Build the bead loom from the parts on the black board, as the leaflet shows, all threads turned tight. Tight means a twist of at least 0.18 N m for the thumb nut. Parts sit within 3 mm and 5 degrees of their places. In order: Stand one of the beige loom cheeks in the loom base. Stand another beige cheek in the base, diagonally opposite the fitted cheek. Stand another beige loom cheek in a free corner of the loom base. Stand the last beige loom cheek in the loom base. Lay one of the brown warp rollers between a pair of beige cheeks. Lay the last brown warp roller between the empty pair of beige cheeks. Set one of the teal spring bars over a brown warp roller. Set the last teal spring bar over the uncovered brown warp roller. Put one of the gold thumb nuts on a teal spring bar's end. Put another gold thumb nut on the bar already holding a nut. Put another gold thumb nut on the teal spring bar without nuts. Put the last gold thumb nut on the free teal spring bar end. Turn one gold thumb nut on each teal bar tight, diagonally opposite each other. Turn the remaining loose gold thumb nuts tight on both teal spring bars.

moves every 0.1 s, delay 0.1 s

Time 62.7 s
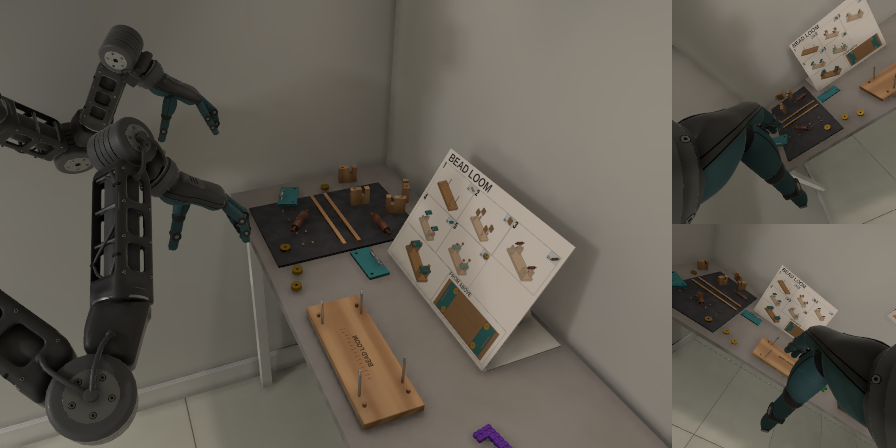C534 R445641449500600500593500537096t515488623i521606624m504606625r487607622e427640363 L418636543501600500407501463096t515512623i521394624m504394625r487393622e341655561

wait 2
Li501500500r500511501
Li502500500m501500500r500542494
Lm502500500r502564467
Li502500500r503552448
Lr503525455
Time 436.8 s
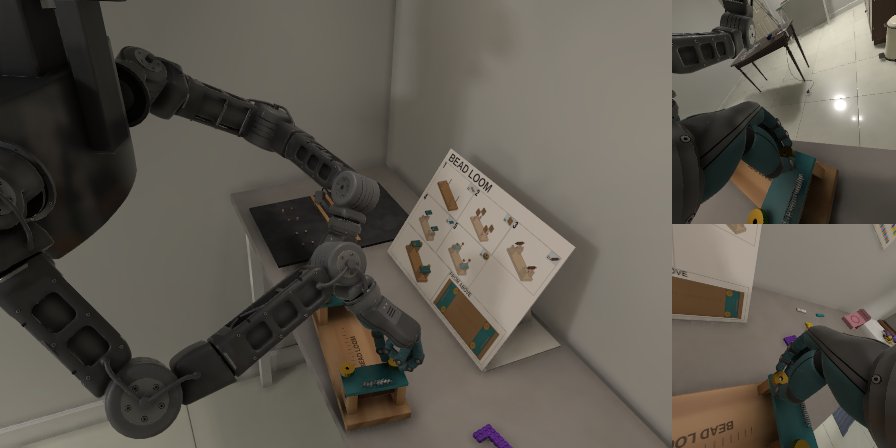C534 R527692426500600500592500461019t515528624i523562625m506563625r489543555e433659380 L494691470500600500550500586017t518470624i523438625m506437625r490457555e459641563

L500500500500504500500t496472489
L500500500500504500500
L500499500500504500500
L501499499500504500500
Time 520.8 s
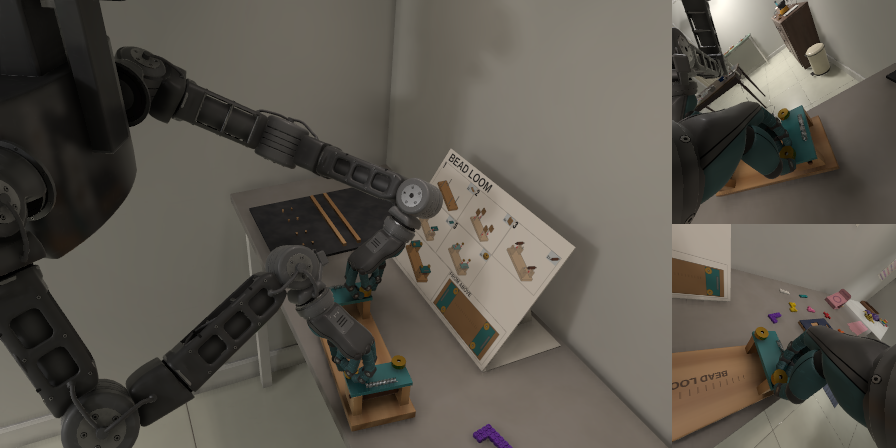C534 R507692420500600500585500448018t514530624i524564625m506562625r490543556e418668376 L516691475500600500588500548019t516471625i524437625m507437625r490457556e470639537

Rt500501500i500499500m500499500 Lt500499500i500501500m500501500
Rt500498500i500502500m500502500 Lt500502500i500498500m500498500
Rt500496500i500504500m500504500 Lt500504500i500496500m500496500
R500500501t501493500i500508500m500510500r500499502 Lt499507500i500492500m500491500r500501502
Ri500506500m500510500r500499505 Lt499507499i500493500r500501505
Rt501496500r500499505 Lt499504499m500495500r500501505
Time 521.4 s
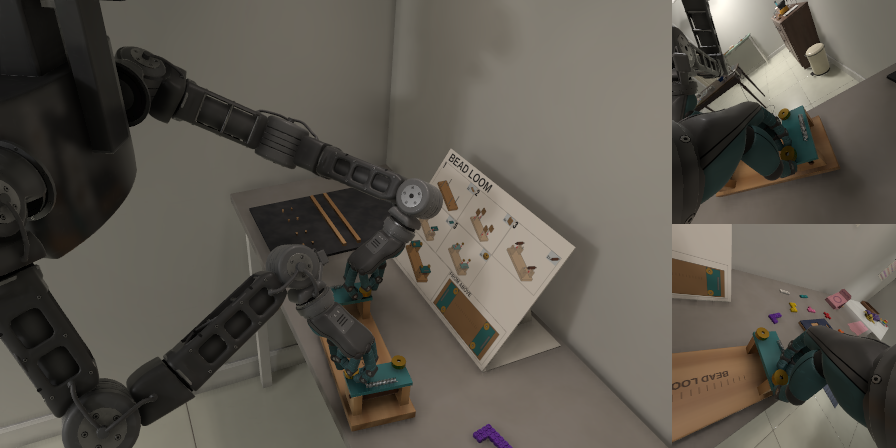C534 R507692421500600500586500448030t514524624i524570625m506569625r490542557e418668376 L516691474500600500588500548031t516477625i524431625m507431625r490457557e470639537

Rm501502500r500499506 Lt499501500r500501505
R500500500500497500500m501499500r500499505 L500500500500497500500r500501505
R500500500500491500500r500499504 L500500500500491500500r500501504
R500501500499479500500m500499500 L500501500500479500500t500499500r500501503
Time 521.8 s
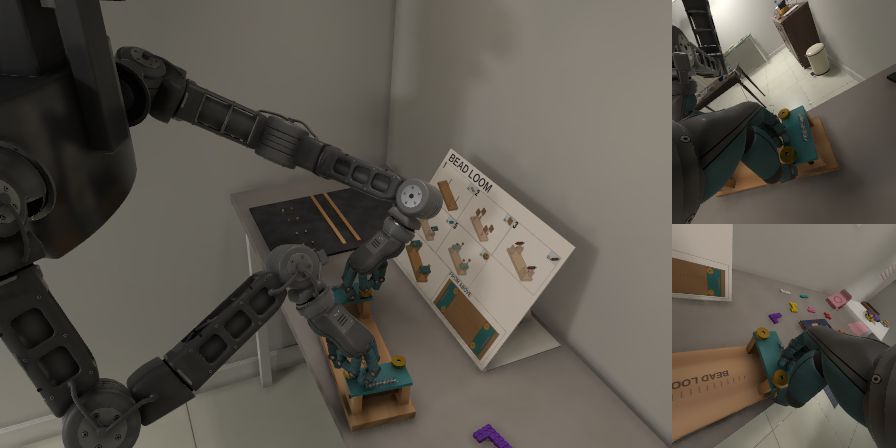C534 R507692421500600500587500451036t515522624i524572625m507573625r490541564e418667375 L516691474500600500586500551036t515479625i524428625m507428625r490459564e470640538

R500501500499463500500e492488465 L499501500500463500500
R499501500500452500500r500500501 L499501501500452500500
R500500500500448500500 L499500500500448500500
R500499501501447500500 L500500500500447499500
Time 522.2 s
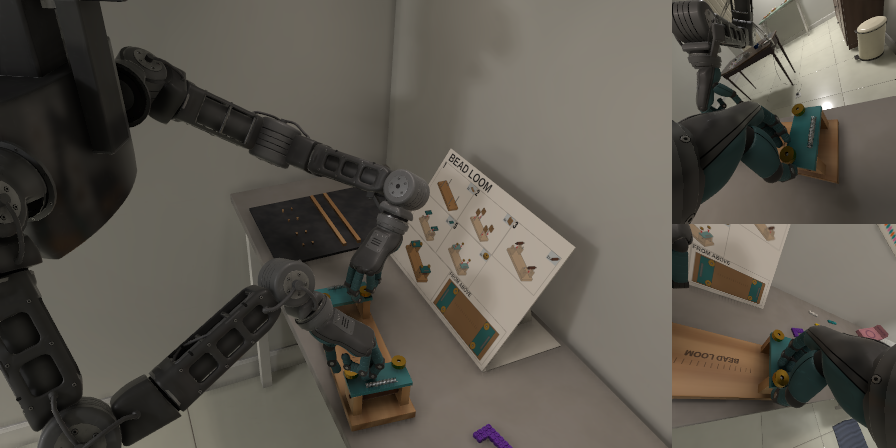C534 R507692421500600499600500494036t515521624i524572625m506572625r490540566e415663364 L516691474500600500555500583036t515479625i524428625m507428625r490460566e464645548

R501499500501446500500 L501500501500447499500
R501499500501447500500 L500500501500447500500
R501499500500448500500 L500500500500448500500
R502499500500449500500 L500500500500449499500
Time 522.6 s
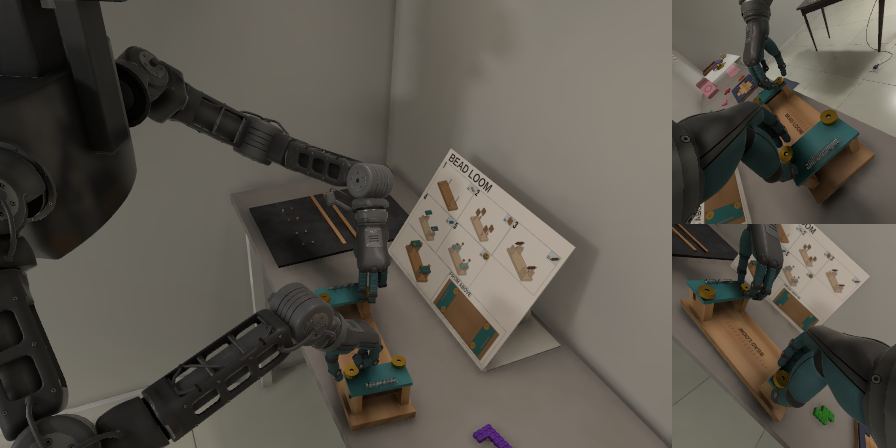C534 R507692421500600499576501565036t515521624i524572625m506572625r490540566e418653352 L516691475500600501482499598036t515478625i524428625m507428625r490460566e452650562

R502500500500449501500 L500500500500449499500
R501500501500449501500 L500500500500449499500
R501499501501448500500 L500500500500448499500
R501499500500447500500 L501500500500447499500
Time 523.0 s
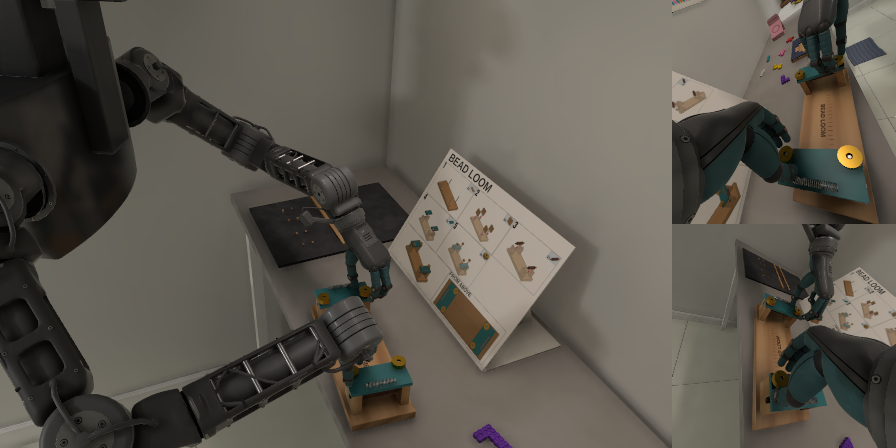C534 R507692421500600499514501599036t515521624i524572625m506572625r490540566e429647356 L516691475500600500421499562035t515478624i524428625m507428625r490460566e445656563

R501499500500446500500 L501500500500446500500
R501499500500450500500 L501499500501449500500
R501500500499460500500 L500500500501459500500
R500500500499471500500 L499501500501471500500e504505472
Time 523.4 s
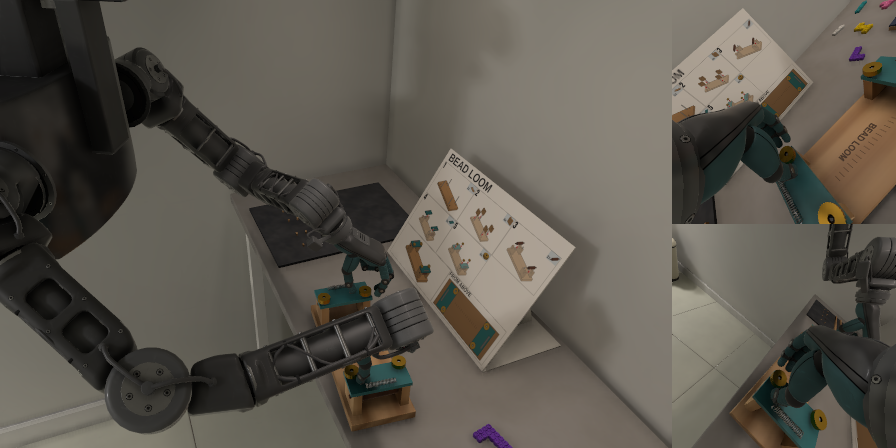C534 R508692421500600501443499582036t515521624i524572625m506572625r490540566e444641369 L516690475500600499400500492035t515478624i524428625m507428625r490460566e443665548

R500500501499483500500 L499501500501483500500
R500500501500492500500 L500500500501492500500
hold
hold
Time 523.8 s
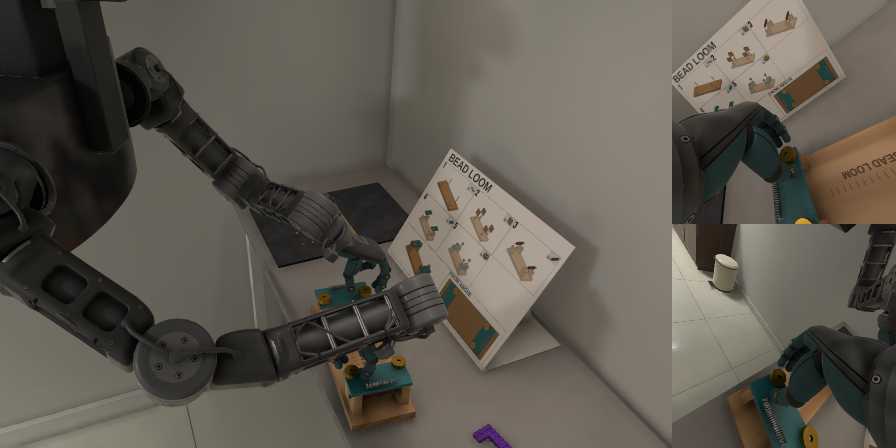C534 R508692422500600500421500562036t515521624i524572625m506572625r490540566e449638375 L516691475500600499407500463035t515478624i524428625m507428625r490460566e444667540

hold
R500500500t500502500i500498500m500498500 Lt500497500i500502500m500502500
R499500499t500504500i500495500m500495500 L500500499t500495500i500504500m500505500
Rt500504500m500495500 Lt500495500i500504500
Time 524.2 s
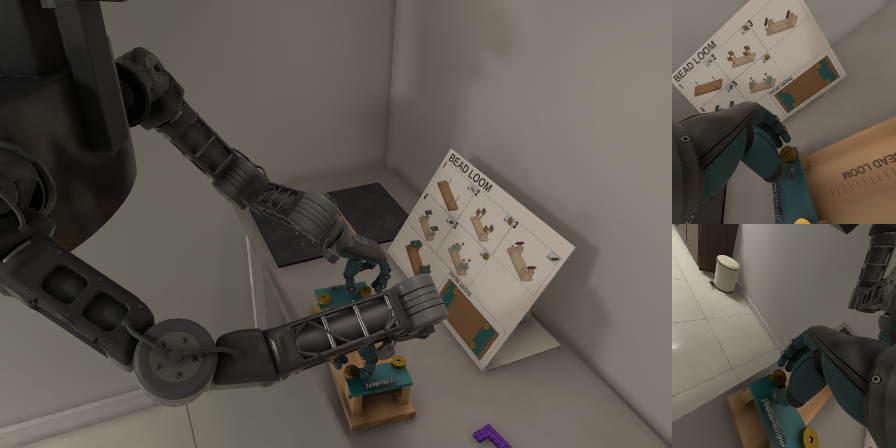C534 R508692422500600500421500562034t515522624i524571625m506571625r490540566e449638375 L516691475500600500407500463033t515477624i524429625m507429625r490460566e444667540

Rt500504500i500495500m500495500 Lt500495500i500504500m500505500
Rt500504500i500495500m500495500 Lt500496500i500504500m500505500
Rm500495500 Lt500496500i500504500m500505500
Rt500504500i500495500m500495500 Lt499500500i500505500m500505500
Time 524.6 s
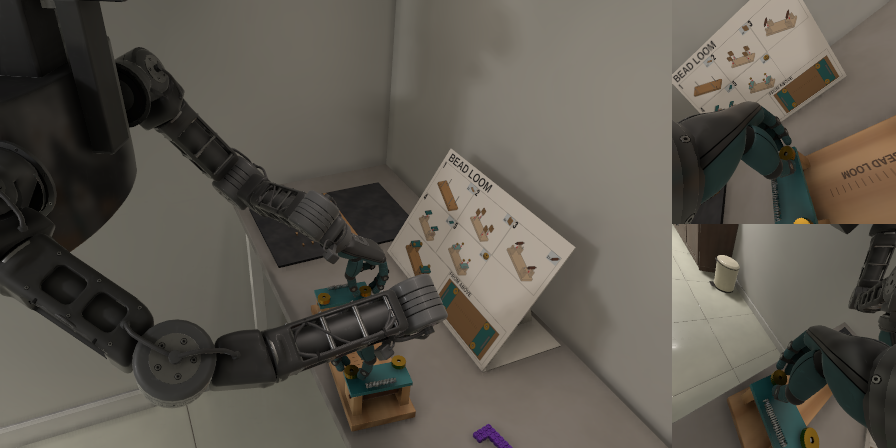C534 R507692421500600500421500562022t515527624i524565625m506564625r490540566e449638375 L516691475500600500407500463022t515472625i524435625m507435626r490460566e444667540

R500500500499502500500t500499500i499500500m500495500 L500500500500501500500i500505500m500500499
R500500500500511500500t500502500i500499500m500499500 L500500500500510500500i499505500
R500501499500522500500t501506499i499497499m500498499r500500499 L499500500500522501500t500495499i499500500m500503499
R499501499500535500500t501511497i499494498m500496497r500500497 L499501500500536501500t501490498i499501499m499506499r500500499
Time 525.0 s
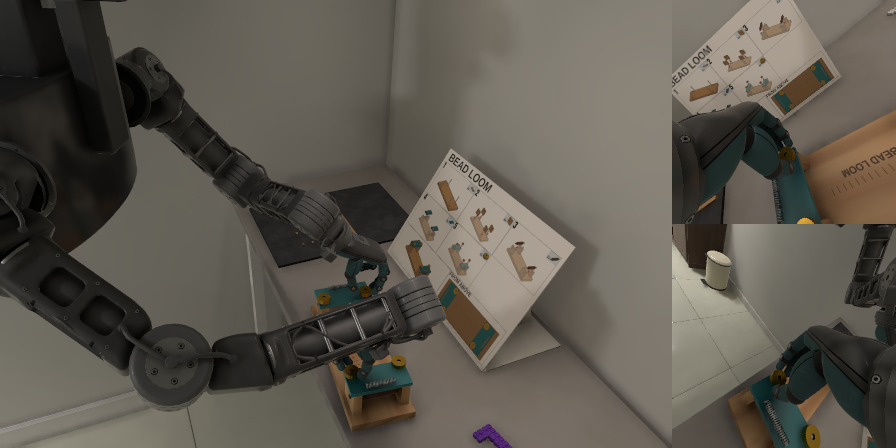C534 R507692421500600500428500570021t515527624i524564626m506562626r490540566e448639374 L516691475500600500404500472022t515473625i524438626m507435625r490460566e444666541

R499501500500546499500 L499501500500546501500t501487497i499504498m499507499r500500497
R499501500501551499500t502511497m499495497r500500497e463516464 L499501500500551500500t501487497i499506498m500506498e502479544
R499500500501552500500m499496498r500500497 L499501500499552501500t500488497r500500497
R499500500501553500500 L499501500499552501500m500506498r500500497
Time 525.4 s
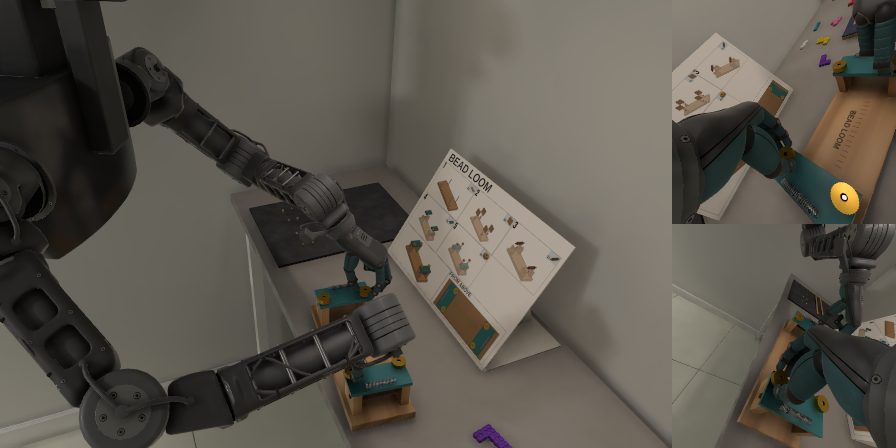C534 R508692421500600499485501599019t514528624i523563625m506562625r490540563e437645362 L516691475500600501407500537019t516471625i524438625m506437625r490460563e444661556

R498500500501553500500m500496499r500500497 L499501500499552501500t499488497i499505499
R498500500501551500500 L499501500499552501500r500500497
R498500500501550500500t504510498r500501497 L500501500499551501500
R498501501500550499500 L500501500499550501500r500499497
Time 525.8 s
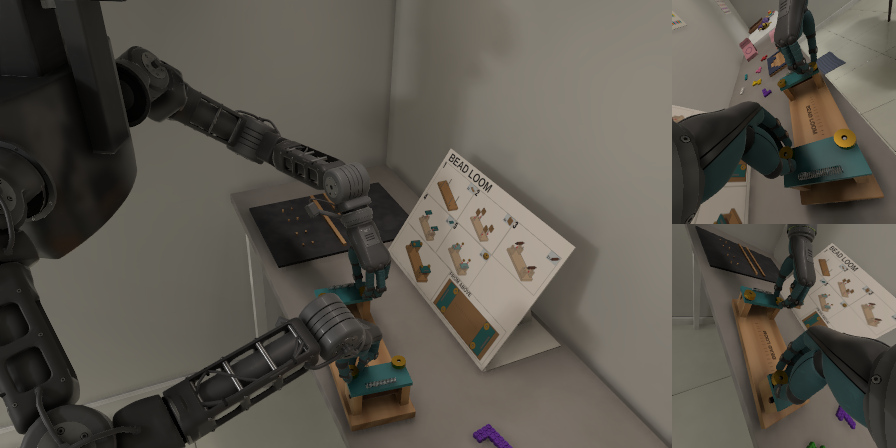C534 R507692421500600500563501577019t513529624i523563625m506562625r490541559e420650351 L516690475500600501465499594019t516471625i523438625m506437625r490460559e451649565

R498501501500550499500 L500501499499550501500
R498500501500551500500i499494499m500494498r500501498e489525520 L500501499500551501500
R498500501500552500500 L500501499500552501500t498488496r500499498
R499501501500553500500 L500500499500553501500
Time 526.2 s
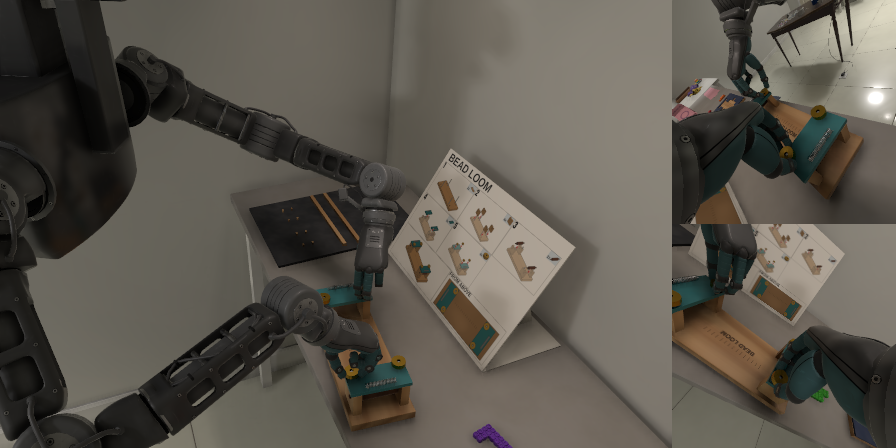C534 R507692420500600500599500515019t514530624i523564626m506563625r490542557e415659357 L516691475500600500535500594018t517471625i523438625m506438625r490459557e461645555

R499501501500552500500 L500500499500553501500
R499500501500544500500 L500500498500545501500t496488497i500504498r500499500
R499500501499534500500 L500499498501534501500
R499500501499520500500 L499499498501520500500
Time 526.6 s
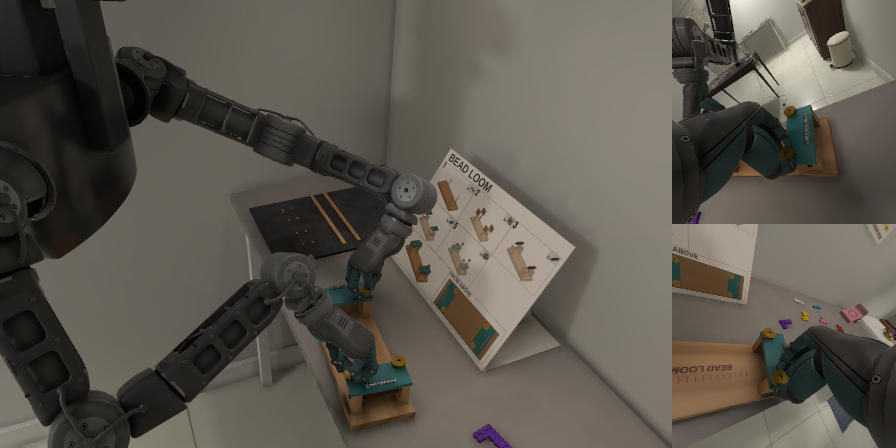C534 R507692420501600501589500454019t514529624i523564626m506562625r490542556e418666372 L516691475500600499584501555019t516471624i524438625m506438625r490457556e470639539

hold
L499500498
L500500498501501500500
hold
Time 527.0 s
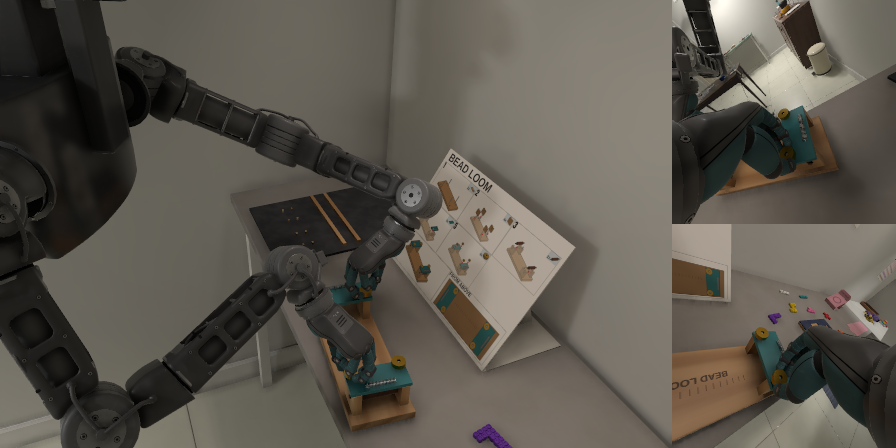C534 R507692420501600500586499448019t514529624i523564626m506562625r490542556e419667374 L516691475500600500587500549019t516471625i524437625m506437625r490457556e470638538

hold
Rt503508498i499494498m500495498r500501500 Lt496490497i499504499m500505498
Rt501503499i500498499m500498499 Lt498496499i500502500m500502499
Rt500499500i500501500m500501500r500499500 Lt500501500i500499500m500499500
Rt500497500i500503500m500503500r500499500 L499500498t500503500i500497500m500497500
Rt500495500i500505500m500504500 Lt500505500i500495500m500495500
Rt501492500i500508500m500509500r500499504 Lt499507500i500491500m500492500r500501504
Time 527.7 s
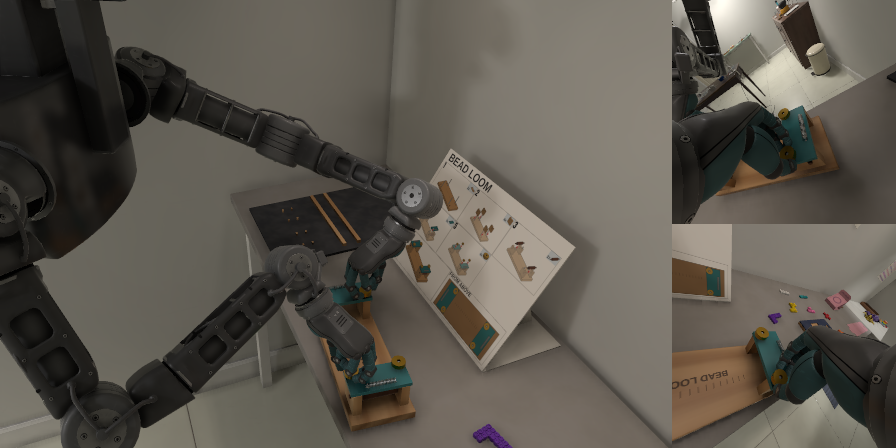C534 R507692420501600500586500448023t514527624i524566626m506565626r490542556e419667374 L516691474500600500587500549023t517473625i524435625m506435625r490457556e471638537

Rt501495500i500506500m500509500r500499505 Li500494500r500502506
Ri500503500m500505500r500499505 Lt499503500r500503507
Rr500499506 Lr500501505
Li499500500r500500504
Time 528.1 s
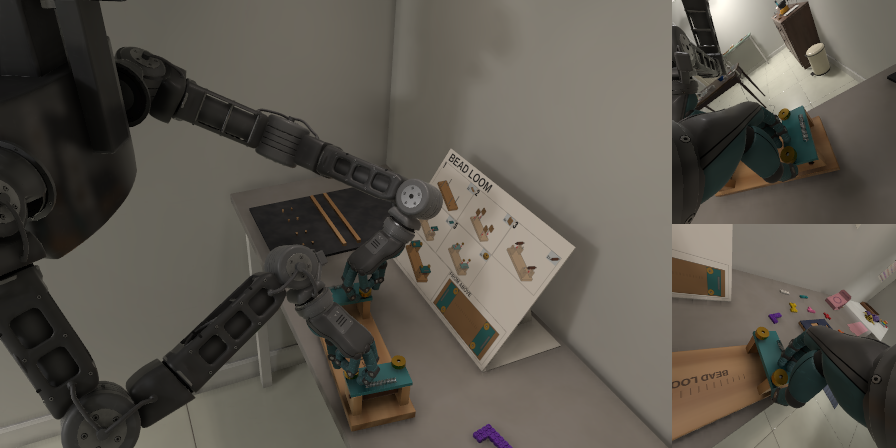C534 R507692421500600500586500448036t515522624i524573626m506573626r490541561e419667375 L516691474500600500588500548036t516479625i524428625m506428625r490459562e471638537

Rr500500504 Lt499499500
R500500500500496500500 L500500500500496500500r500500502
R500500500500489500500e499495488 L500500500500489500500
R500500500500476500500i500499500 L500500500500476500500
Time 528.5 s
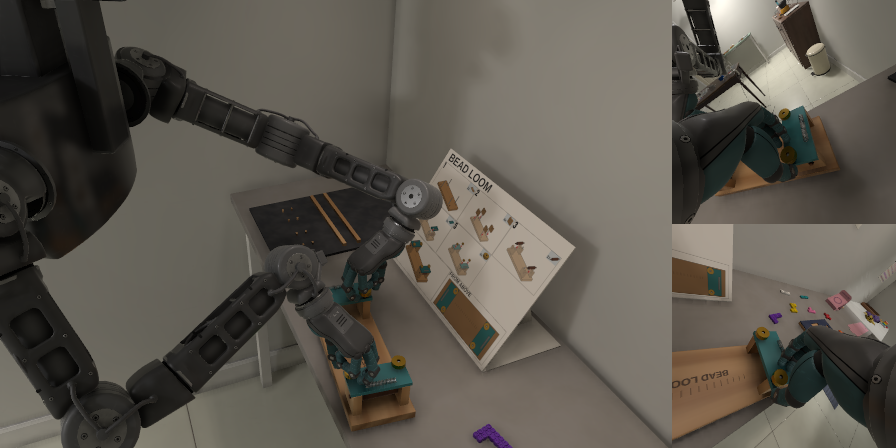C534 R507692421500600500587500450036t515521624i524573626m506573626r490540566e419667374 L516691474500600500587500550036t515479625i523428625m506428625r490459566e470639538

R500500500500463500500 L500500499500462499500
R500501500500455500500 L499501500500455499500
R500500500500454500500 L499501501500454500500
R501499500500460500500 L500500500499461500500
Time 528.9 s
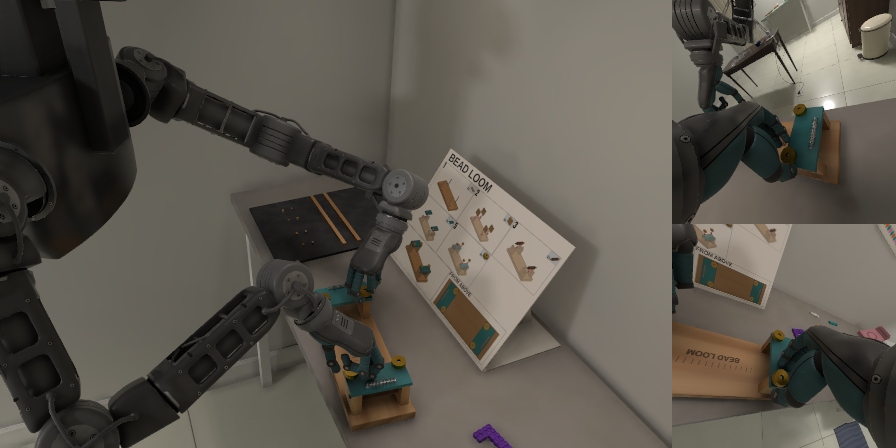C534 R507692421500600500600500503036t515521624i524572626m506573626r490540566e415660359 L516691474500600501547499588035t515478625i523428625m506428625r490460566e462645553

R501499500500470500500 L501500500499470500500e485505523
R500500500500481500500 L501500500500481500500
R500500501501490500500 L500500500500490500500
hold
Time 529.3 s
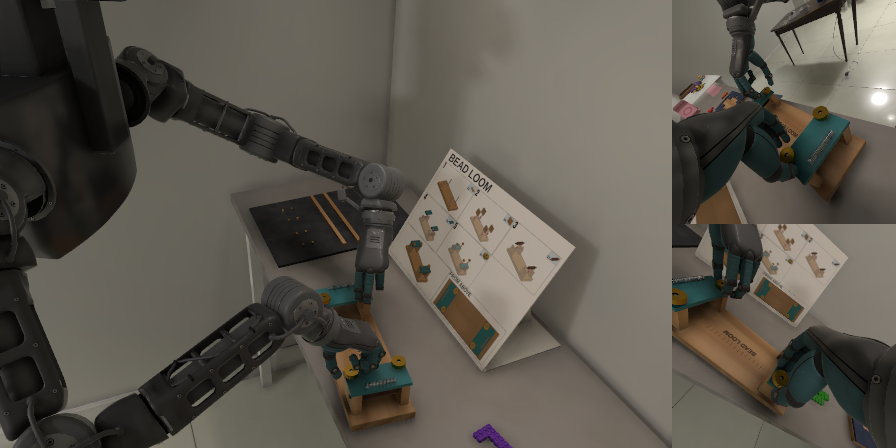C534 R507692421500600499592500539036t515521624i524572626m506573626r490540566e416656354 L516691474500600500512500599035t515478625i523428625m506428625r490460566e458647559

hold
hold
R502500499t500504501i500494500m500495500 Lt500494500i500504500m500505500
R503500498 L501500501
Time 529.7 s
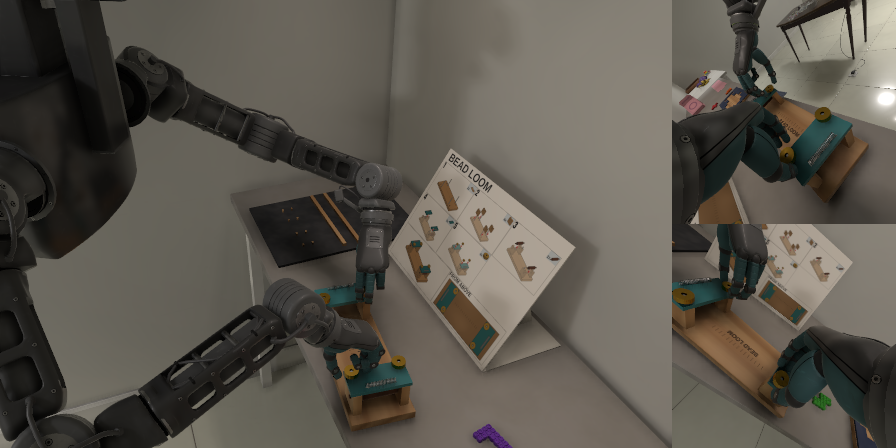C534 R507692421500600500591500542035t515522624i524572626m506572626r490540566e416655353 L516691474500600500509500600035t515478625i523428625m506428625r490460566e457647559

Rt500504500i500494500m500495500 Lt500494500i500504500m500505500
Rt500506500i500494500m500494500 Lt500500499i500504501m500505500
Rt500506500i500494500m500495500 Li500504501m500505500
R500500500t500501500i500494500m500494500 Lt500501500i500505500m500505500
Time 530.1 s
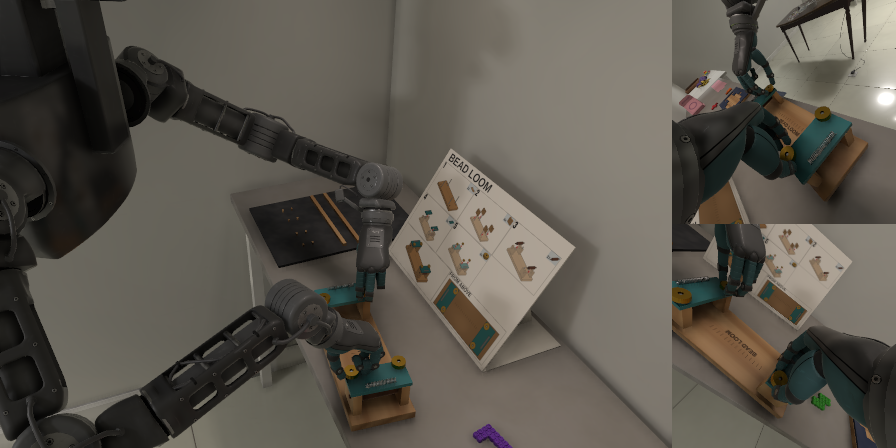C534 R508692420500600500591500542022t515526625i524563626m506564626r490540566e416655354 L516691474500600500509500600025t515474624i523434626m506436626r490460566e457647559

Ri500498499m500494499 Li500507499m500506499
Rm500494500 Lt500501500i500507499m500506499
Rt500504499i499497499m500499500 Lt500498500i500501500m500501500
Rt501511498i499493499m500498499r500500499 Lt500492498i499503498m500503498r500500499
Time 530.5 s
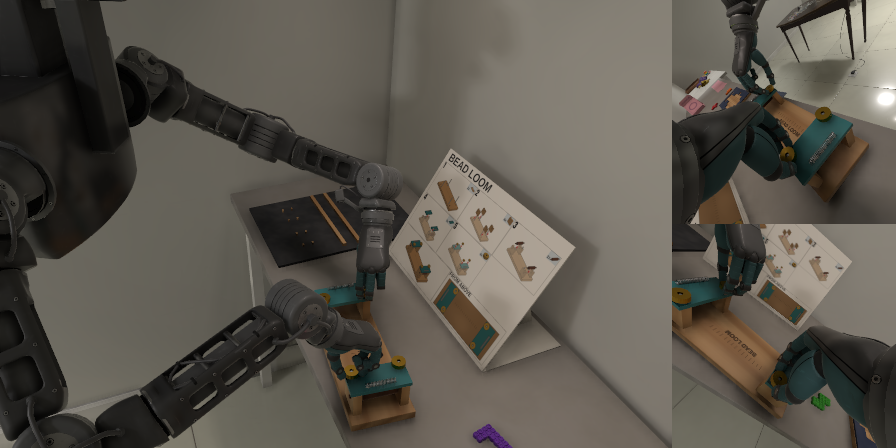C534 R508692420500600500591500542021t515525625i524562626m506560626r490540566e416655354 L516691474500600500509500600021t515476624i524439626m506439626r490460566e457647559

R500501500500501500500t501516496i499491498m500495497r500500497 L500501501500501500500t501485496i499505497m500505497r500500497
R500500500500505500500 L500500501500505500500t502482495i499509497m500508496
R500500500500511500500t501516496i498491497m500494497r500500497 L500500500500511500500r500500497
R500500500500519500500r500500497e500506507 L500500500500519500500t501485496r500500497
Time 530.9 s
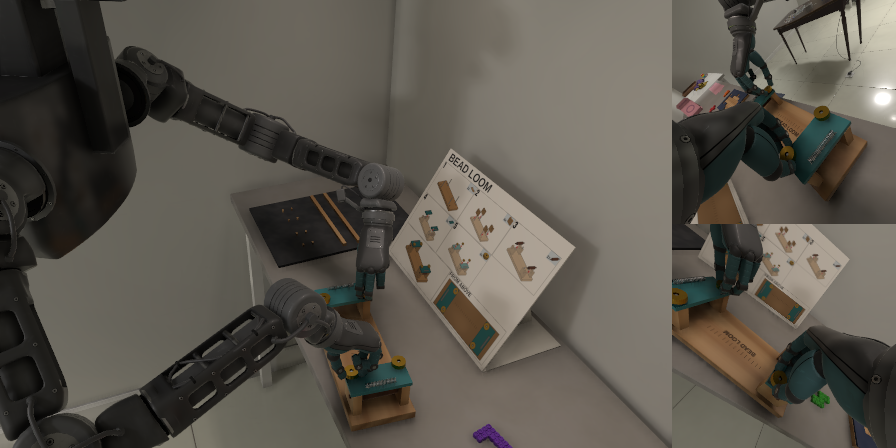C534 R508692420500600500594500535018t514527625i525561626m506560625r490541563e416656355 L516691474500600500517500599018t516472624i524439625m506439625r490460563e458647558

R500500500500524500500 L500499500500524500500
R500500499500526500500t503516496r500500497 L500499500500527500500r500500497
R499500499500527500500t504516496m500493497r500501497 L500499501500527500500
R499500499500527500500t504517496i498491497 L500499501500527500500r500499497
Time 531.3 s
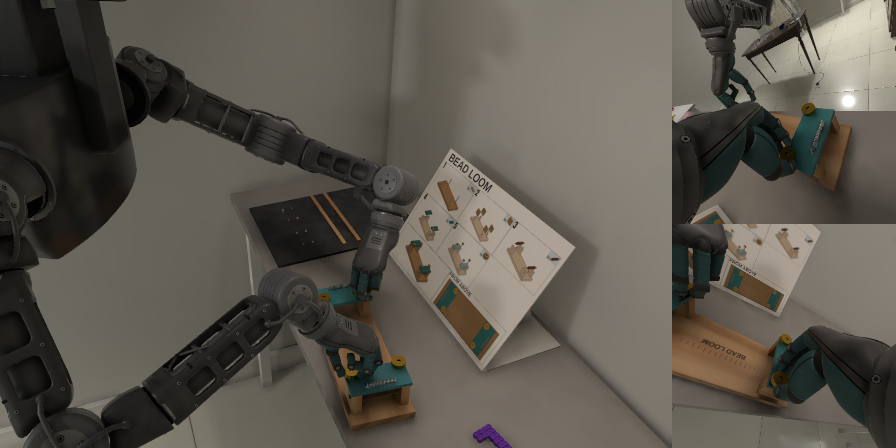C534 R508692420500600500600500504018t513528625i524561626m506561625r490541560e416659358 L516691474500600500547500588018t516472624i524438625m506439625r490459560e462645552

R500500500499527500500t505517496r500501497 L500499501500527501500
R500500500499527500500i498490497m499492497 L500499500501527500500
R500500500500526500500t505518495r500501498 L501499500501526500500t499485496r500499498
R499500499500522500500t506520494i498489497m499491496 L501499501500521500500
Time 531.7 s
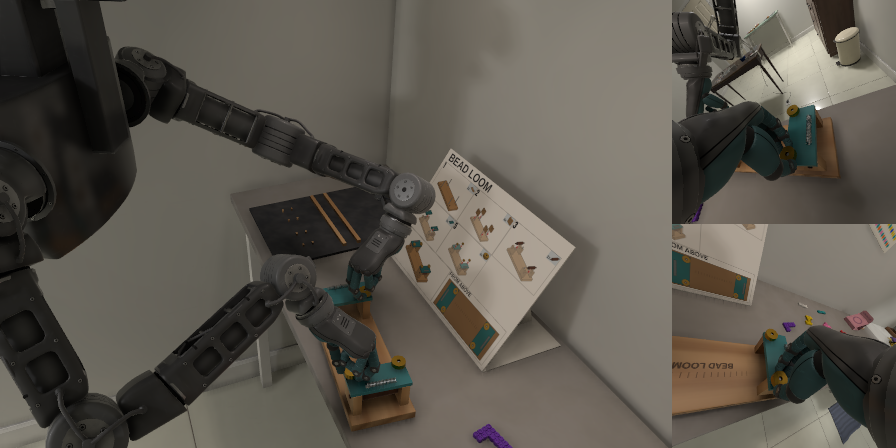C534 R507692420500600500592500462018t513528625i524561626m506561625r490542556e418665370 L516691474500600500579500561018t517472624i524438625m506440625r490458557e469640541

R500500499500516500500r500501499 L501499501500516500500
R500500500500509500500 L500499501500509500500
L500499500
hold
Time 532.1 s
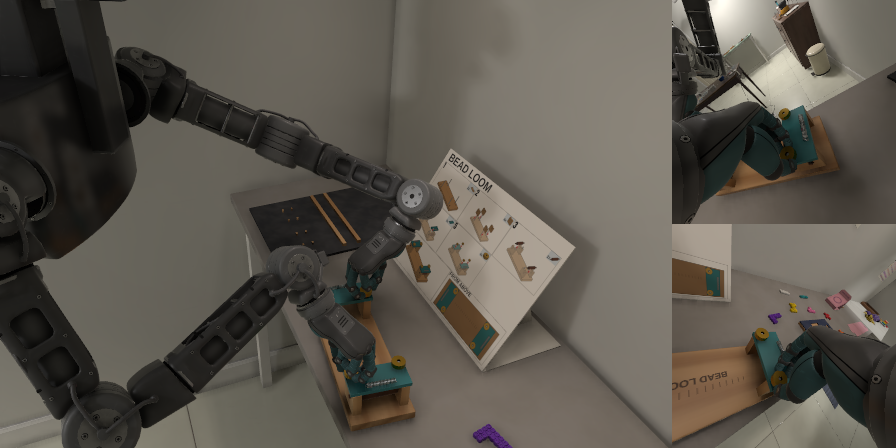C534 R507692420500600500585500448017t513528625i525560626m506560625r490543556e419666374 L516691474500600500588500548018t517472624i524438625m506440625r490458556e471639537

Lt497485496r500499499
Rt506515496i498492497m500494497 Lt497489497i498507498m500505498r500499500
Rt502505499i499497499m500498499 Lt499496499i499502499m500502499r499500500
Rt500499500i500501500m500501500 Lt500501500i500499500m500499500r500501501
Rt500497500i500503500m500503500 Lt500503500i501497500m500497500
Rt500496500i500505500m500505500 Lt500505500i500495500m500495500
Rt502491499i500514499m500511500r500498504 Lt499508500i500490500m500489500r500501504
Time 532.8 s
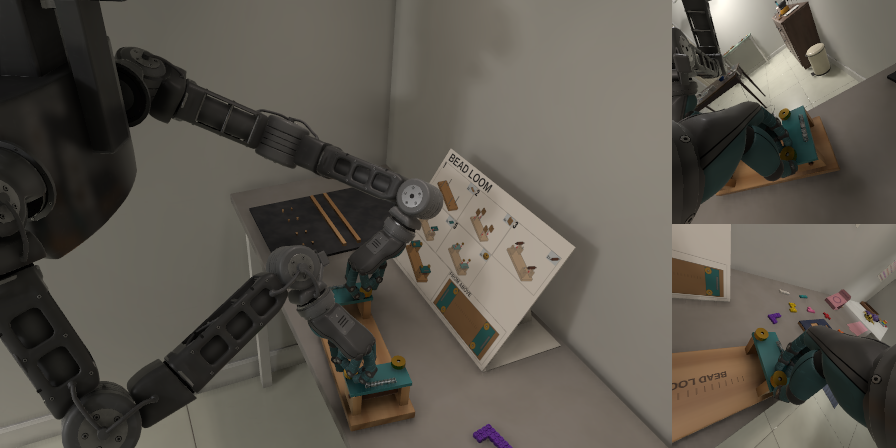C534 R507692420500600500585500448023t512525625i525563626m506563625r490543556e419666374 L516691474500600500588500548025t517475624i524435625m506437625r490458556e470639537

Rt502494499i499510499r500499505 Lt498504500i499492500r500501505
Rt502498500r500500507 Lt498501500i500496500m500494500r500501505
Rt501502500i499500500r500499506 Lr500501505
Rr500499505 Lr500501505
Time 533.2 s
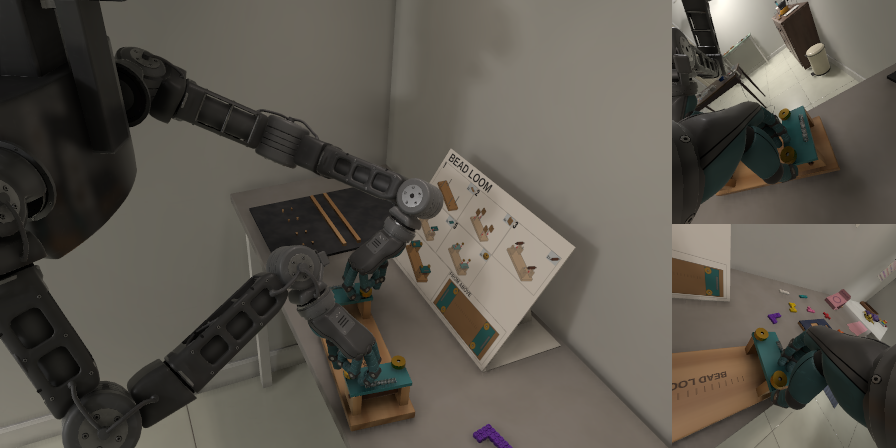C534 R507692420500600500585500448037t514520624i524573625m506572625r490542563e419666374 L516691474500600500588500548036t516479624i524428626m506428625r490459562e471639537

R500500500500499500500 L500500500500499500500
R500500500500494500500 L500500500500494500500
R500500500500487500500 L500500500500487500500
R500500500500473500500e494490474 L500501500501474500500e491508524
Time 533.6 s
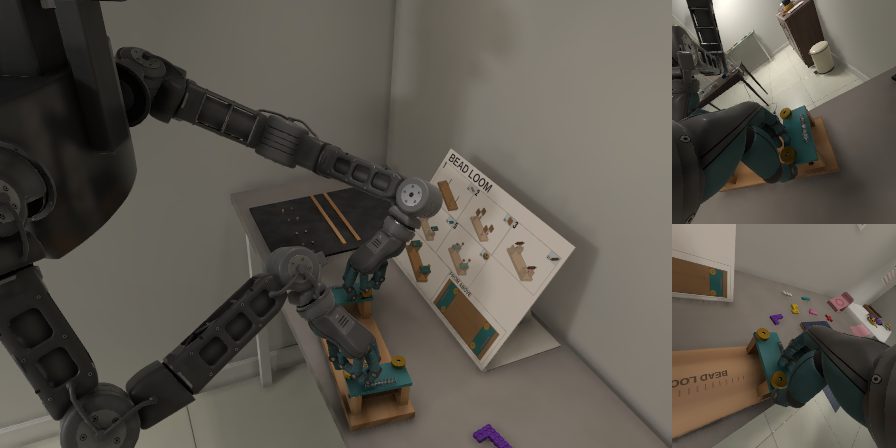C534 R507692420500600500590500456035t514521624i524572625m506571625r490541565e419666372 L516690474500600500583500556036t515479624i524428626m506428625r490460566e470640539

R501500501500461500500m501501501 L500501500501461500500
R501500500500454500500m501502501 L500500500500454499500
R500500501500454500500 L499500500499455499500
R500500500500462500500 L499501500499462500500
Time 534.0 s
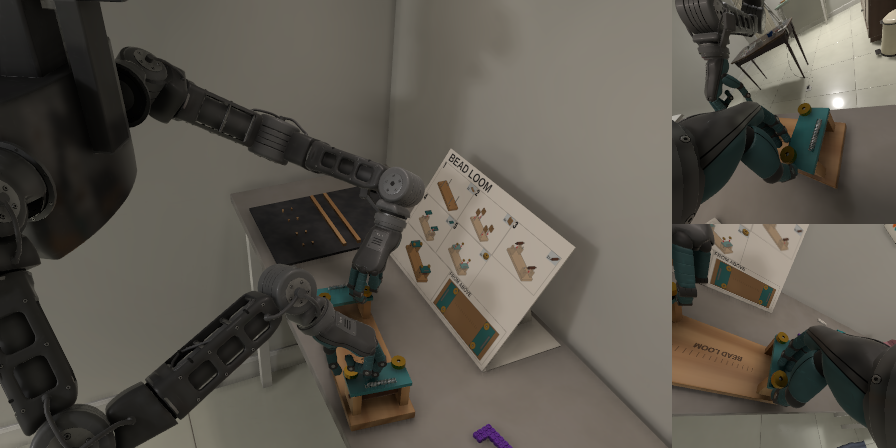C534 R507692421500600499599500514036t514521624i524572625m507573626r490541565e416659358 L516691474500600501537499593036t515479624i524428626m506428625r490460566e462645554

R501499500500472500500m500499500 L500500500500472500500
R501499500501483500500 L501500500500484500500
R501500500501492500500 L500500500500492500500
hold
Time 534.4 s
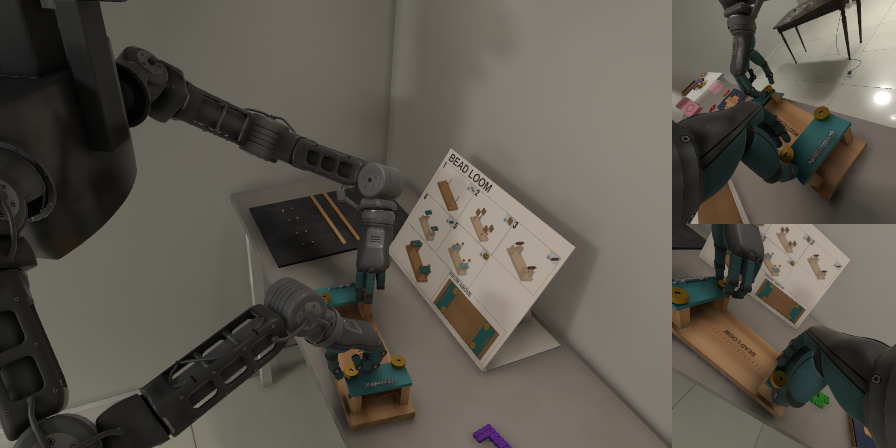C534 R508692421500600500591500541036t514521624i524572625m507572626r490541565e416655354 L516691474500600500510500599036t515479624i524428626m506428625r490460566e458647559

R500500500500499500500
hold
hold
Rt501504500i500495500m500494500 L501500500t500495500i500506500m500505500
L502500501
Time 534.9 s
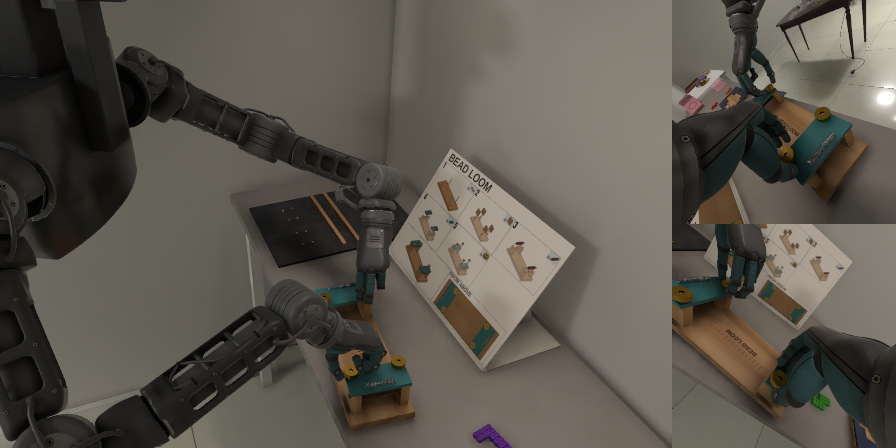C534 R508692420500600500591500542036t514521624i524572625m507572626r490541565e416655353 L516691474500600500509500600036t515479624i524428626m506428625r490460566e457647559

Rt500504500i500495500m500494500 Li500506500
Rt500504500i500495500m500494500 Lt500496500i499506500m500505500
R499500500i500495500m500494500 Lt499496500i500506500
Rt500499500i500495500m500494500 Li500506500m500505500
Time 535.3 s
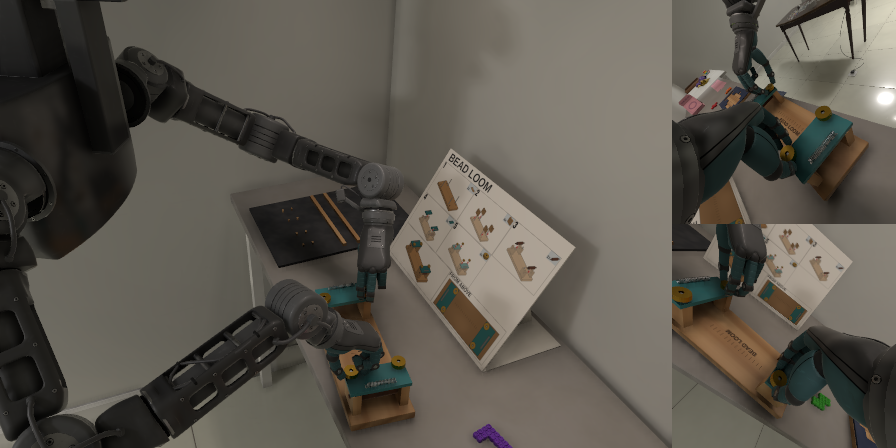C534 R508692420500600500591500542025t515525624i524566626m507565626r490541565e416655353 L517691475500600500509500600025t516474624i524435626m506433625r490460566e457647559

Ri500494500m500494500 Lt500501500i500501499m500505500
Rt500503499i500498499m499497498 Lm500505500
Rt501511498i499496498m499495497r500500499 Lt500498500i499503499m501500500
Rt501517496i499494497m499493496r500500497 Lt500491498i499507499m500502498r500500499
